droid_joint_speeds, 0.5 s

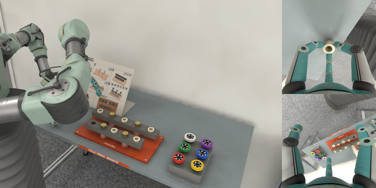R joints 104 11 -75 106 -118 128 143, 383 14 445, 0 0 -100, 0 100 0, 142, tips 0 -82 147, 71 41 147, -71 41 147. L joints 45 86 -106 127 -155 57 -21, 184 418 36, 0 0 -100, 38 -93 0, 32, tips 0 24 147, 21 -12 147, -21 -12 147. Torso joints 496. Base. Camera 512 -812 971, 10 85 -52, 100 -7 6

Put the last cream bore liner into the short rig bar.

[0.00, 0.00, 0.00, 0.00, 0.00, 0.00, 0.00, 0.00, 0.000, 0.000, 0.000, 0.000, 0.000, 0.000, 0.000, 0.000, 0.000, 0.02, 0.03, 0.01, 0.03, 0.02, 0.03, -0.03, 0.90, 0.000, -0.015, -0.005, -0.017, 0.011, -0.006, 0.018, 0.010, -0.007, 0.000, 0.000, 0.000, 0.000]
